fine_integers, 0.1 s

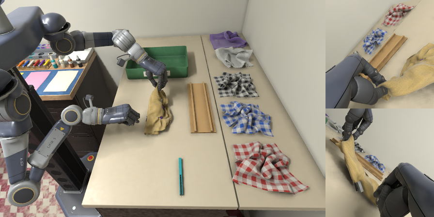R 436 -99 49, 56 12 -82, 80 17 57, 0, tips 21 44 80, 17 47 124, 6 44 74, -10 40 66, -22 39 60. L 523 63 93, 13 -5 -99, -93 34 -14, 0, tips 16 -37 125, 22 -50 126, 8 -51 126, -13 -47 122, -27 -49 109. Base. Camera 602 -637 641, -7 71 -70, 100 4 -7
43585,-9890,4910,16863,20847,6566,0,2099,4416,8015,1737,4678,12419,631,4387,7399,-1023,4030,6623,-2216,3880,5954,52284,6323,9251,-17540,25065,-1767,0,1589,-3704,12453,2235,-5039,12573,777,-5051,12551,-1255,-4678,12198,-2714,-4917,10891,0,0,0

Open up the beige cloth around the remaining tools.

43951,-9459,4842,17012,21011,6377,0,2148,4463,8063,1751,4749,12491,629,4386,7389,-1040,4027,6568,-2225,3916,6000,52285,6352,8978,-17535,25073,-1768,0,2032,-7633,10344,1824,-2672,11364,523,-3870,11906,-1254,-4723,12195,-2720,-4911,10891,-19,-15,2
